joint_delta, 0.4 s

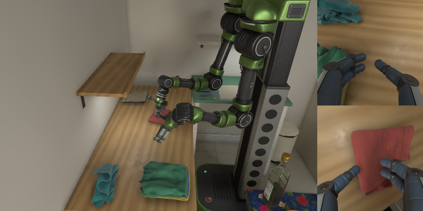R joints -28 11 96 10 -84 134, 509 -19 78, 5 -33 -94, -32 -90 30, 38, tips 0 -28 145, 12 27 147, -12 27 146. L joints 29 -6 121 48 -101 64, 492 322 151, 55 7 -83, 1 -100 -7, 16, tips 0 17 146, 12 -16 146, -12 -16 146. Torso joints 669. Base. Camera 395 1255 891, 8 -86 -51, -100 -9 -1

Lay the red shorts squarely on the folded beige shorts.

R490511481495503519500t500500500i500500500m500500500 L511504497498498492499t500500500i500500500m500500500 B500500500
